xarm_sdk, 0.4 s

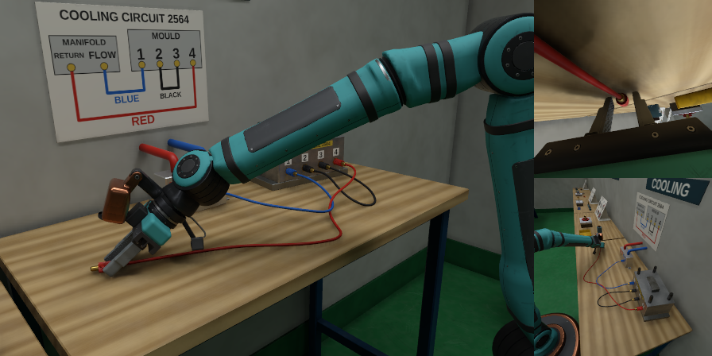R 797 340 15, 56 52 -64, -68 74 0, 34. Camera 238 853 383, 41 -86 -29, -90 -43 -2
arm.set_servo_cartesian([797.3, 339.9, 15.4, 179.8, 50.0, -137.5])
arm.set_gripper_position(260)

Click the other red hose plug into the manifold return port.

arm.set_servo_cartesian([797.3, 339.7, 14.8, 179.8, 50.4, -137.5])
arm.set_gripper_position(0)
